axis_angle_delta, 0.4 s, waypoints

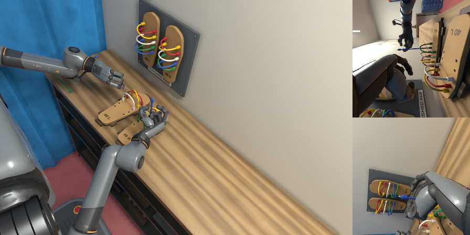R 525 -4 191, 41 87 26, 88 -31 -35, 15, tips 17 25 108, 26 68 109, 6 44 75, -13 40 67. L 538 220 134, 82 -28 -50, 13 94 -31, 8, tips 17 -29 107, 25 -64 109, 6 -44 75, -13 -41 66. Base. Camera 166 -424 779, 51 42 -75, 75 -65 15

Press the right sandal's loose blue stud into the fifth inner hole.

right position: 0.3 0.8 0.1; rotation: 0.99 0.15 0.08 0.5; gripper: 1.5; thumb: 0.0 0.0 0.0; index: 0.0 0.0 0.0; middle: 0.0 0.0 0.0; ring: 0.0 0.0 0.0
left position: 0.0 -0.1 0.0; rotation: 0.57 0.54 0.62 0.2; gripper: 0.8; thumb: 0.0 0.1 0.0; index: 0.0 0.0 0.0; middle: 0.0 0.0 0.1; ring: 0.0 0.0 0.0
base: 0.0 0.0 0.0
